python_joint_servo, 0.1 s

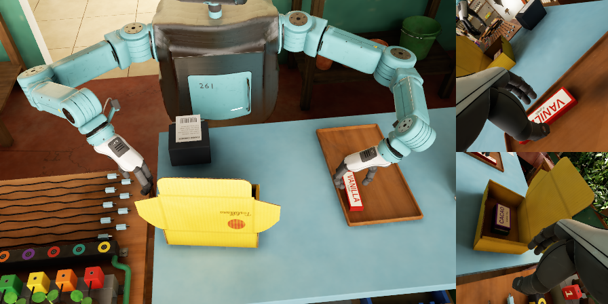R joints 98 59 -70 104 94 -70 -2, 538 -227 1012, 0 0 -100, 67 74 0, 57, tips 15 11 124, 21 83 126, 4 83 125. L joints 87 61 -72 79 119 -85 -78, 510 339 906, -1 0 -100, 5 100 0, 48, tips 15 -15 124, 21 -79 125, 4 -78 125. Torso joints 226. Base. Camera 1199 -13 1796, -68 2 -73, 7 100 -4
right.servo_j([1.711, 1.021, -1.214, 1.815, 1.639, -1.227, -0.043])
right.gripper.move(0.057)
right.move_thumb(0.015, 0.011, 0.124)
right.move_index(0.021, 0.083, 0.126)
right.move_middle(0.004, 0.083, 0.125)
left.servo_j([1.517, 1.072, -1.265, 1.372, 2.070, -1.484, -1.353])
left.gripper.move(0.048)
left.move_thumb(0.015, -0.015, 0.124)
left.move_index(0.021, -0.079, 0.125)
left.move_middle(0.004, -0.078, 0.125)
torso.move(0.226)
base.move(0.000, 0.000, 0.000)

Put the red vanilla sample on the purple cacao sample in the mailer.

right.move_thumb(0.015, 0.012, 0.124)
right.move_middle(0.004, 0.082, 0.125)
left.servo_j([1.481, 1.068, -1.267, 1.364, 2.059, -1.456, -1.380])
